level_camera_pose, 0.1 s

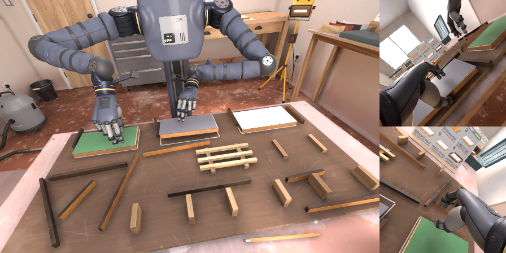R -263 378 444, 0 100 0, 14 0 -99, 38, tips 15 20 125, 24 74 126, 6 74 125, -10 40 66, -21 39 59. L -54 437 609, -11 88 -46, 21 47 86, 60, tips 15 -9 125, 24 -84 126, 7 -84 126, -10 -40 66, -21 -39 60. Base. Camera 482, -4 63 78, 100 6 0
R434595361500600500514500401038t500500500i500500500m500500500r500500500l500500500 L486609402489588454521547586060t500500500i500500500m500500500r500500500l500500500 B500500500

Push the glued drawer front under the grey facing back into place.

Rl500500499 L486609401489588454521547586060l500500499
